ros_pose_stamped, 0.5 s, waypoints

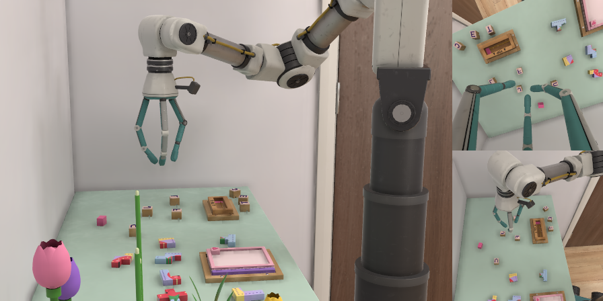R 527 -163 152, 1 0 -100, 53 85 0, 31, tips 0 -38 200, 12 7 200, -12 7 200. Base. Camera 72 1223 466, 21 -96 -20, -98 -21 0
pose: {position: {x: 0.5267, y: -0.1628, z: 0.1519}, orientation: {x: 0.274, y: 0.962, z: 0.001, w: 0.006}}
gripper: {position: 0.0305}
thumb: {thumb_x: 0.0000, thumb_y: -0.0382, thumb_z: 0.1999}
index: {index_x: 0.0116, index_y: 0.0067, index_z: 0.1999}
middle: {middle_x: -0.0116, middle_y: 0.0067, middle_z: 0.1999}
base: {forward: 0.0000, left: 0.0000, turn_left: 0.000}

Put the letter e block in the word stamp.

pose: {position: {x: 0.4059, y: -0.3131, z: 0.0861}, orientation: {x: 0.591, y: 0.807, z: 0.004, w: 0.001}}
gripper: {position: 0.0299}
thumb: {thumb_x: 0.0000, thumb_y: -0.0380, thumb_z: 0.1998}
index: {index_x: 0.0114, index_y: 0.0064, index_z: 0.1998}
middle: {middle_x: -0.0114, middle_y: 0.0064, middle_z: 0.1998}
base: {forward: 0.0000, left: 0.0001, turn_left: 0.000}
